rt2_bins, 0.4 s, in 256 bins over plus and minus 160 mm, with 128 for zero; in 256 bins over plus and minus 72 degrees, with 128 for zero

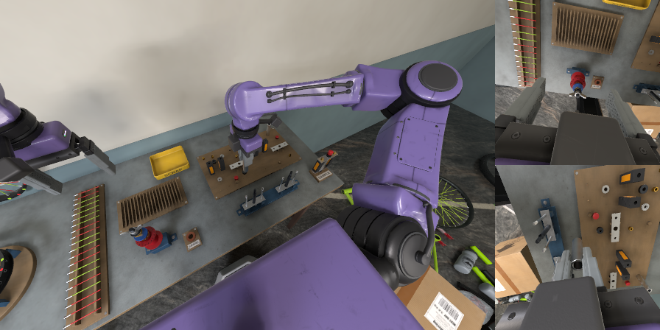R 405 -174 196, 1 0 -100, 100 8 1, 18. L 442 201 312, 0 0 -100, 0 -100 0, 94. Base. Head -27 55. Camera 115 -33 620, 52 -26 -82, -45 -89 0

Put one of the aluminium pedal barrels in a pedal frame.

0 88 132 128 129 128 141 225 128 128 128 128 128 128 0 128 128 128 128 128
